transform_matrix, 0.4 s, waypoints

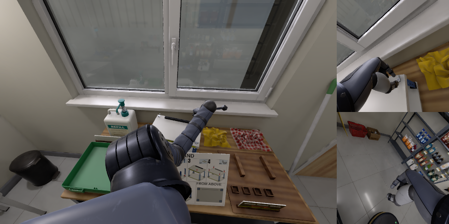R 587 -105 341, 0 -1 -100, 13 -99 1, 7, tips 15 31 125, 16 62 125, 6 44 75, -9 41 66, -21 39 59. L 482 622 235, 0 0 -100, -20 -98 0, 3, tips 15 -33 124, 16 -60 125, 6 -44 74, -10 -40 66, -22 -39 60. Base. Head 72 39. Camera 76 82 829, 24 74 -63, 95 -31 0
right matrix: 0.992 0.130 -0.004 0.587 0.130 -0.992 -0.011 -0.105 -0.005 0.010 -1.000 0.341; gripper: 0.007; thumb: 0.015 0.031 0.125; index: 0.016 0.062 0.125; middle: 0.006 0.044 0.075; ring: -0.009 0.041 0.066; little: -0.021 0.039 0.059
left matrix: 0.979 -0.204 -0.002 0.482 -0.204 -0.979 0.002 0.622 -0.003 -0.002 -1.000 0.235; gripper: 0.003; thumb: 0.015 -0.033 0.124; index: 0.016 -0.060 0.125; middle: 0.006 -0.044 0.074; ring: -0.010 -0.040 0.066; little: -0.022 -0.039 0.060
base: 0.000 0.000 0.000
head: 1.257 0.681

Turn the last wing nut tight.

right matrix: 0.992 0.130 -0.004 0.588 0.130 -0.991 -0.010 -0.104 -0.005 0.010 -1.000 0.341; thumb: 0.015 0.031 0.124; ring: -0.009 0.041 0.065
left matrix: 0.963 -0.269 0.005 0.481 -0.269 -0.963 -0.001 0.625 0.005 0.000 -1.000 0.217; gripper: 0.004; middle: 0.006 -0.044 0.075; ring: -0.010 -0.040 0.067; little: -0.021 -0.039 0.060
base: 0.000 0.000 0.001
head: 1.255 0.681
